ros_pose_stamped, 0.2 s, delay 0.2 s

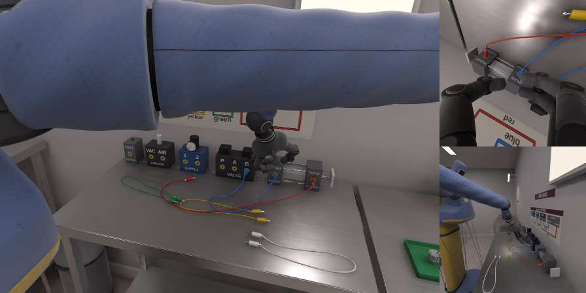R 779 -502 147, 56 -22 -80, -19 90 -38, 22, tips 0 -23 159, 15 21 160, -15 21 160. Base. Camera -144 -530 636, 88 22 -43, 25 -97 1
pose: {position: {x: 0.7792, y: -0.5019, z: 0.1469}, orientation: {x: -0.149, y: 0.936, z: -0.161, w: 0.275}}
gripper: {position: 0.0222}
thumb: {thumb_x: 0.0000, thumb_y: -0.0234, thumb_z: 0.1587}
index: {index_x: 0.0152, index_y: 0.0214, index_z: 0.1600}
middle: {middle_x: -0.0152, middle_y: 0.0213, middle_z: 0.1601}
base: {forward: 0.0000, left: 0.0000, turn_left: 0.000}

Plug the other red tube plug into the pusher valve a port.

pose: {position: {x: 0.7600, y: -0.4005, z: 0.1596}, orientation: {x: -0.254, y: 0.911, z: -0.159, w: 0.284}}
gripper: {position: 0.0221}
thumb: {thumb_x: 0.0000, thumb_y: -0.0238, thumb_z: 0.1588}
index: {index_x: 0.0152, index_y: 0.0213, index_z: 0.1600}
middle: {middle_x: -0.0152, middle_y: 0.0221, middle_z: 0.1603}
base: {forward: -0.0001, left: -0.0001, turn_left: -0.001}
